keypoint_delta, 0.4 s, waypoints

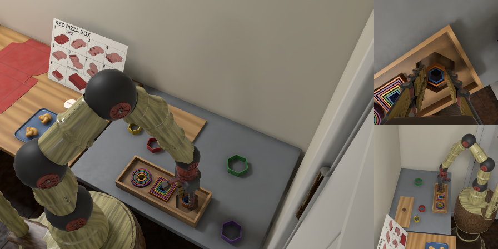R 6 1203 619, 0 100 0, 51 0 -86, 39. Base. Camera 1253, 0 78 63, 100 0 0

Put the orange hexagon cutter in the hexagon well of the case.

R500502500496499508506499491 B500500500
